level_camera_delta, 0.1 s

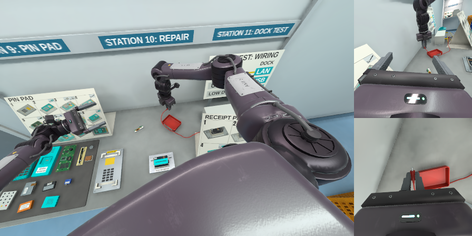R -55 614 498, 8 99 8, 69 0 -72, 11. L -395 479 349, 81 7 59, 55 28 -79, 110. Base. Camera 691, 0 83 56, 100 0 0

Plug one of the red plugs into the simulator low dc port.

R479447492504485496489 L500500500500500500500 B500500500
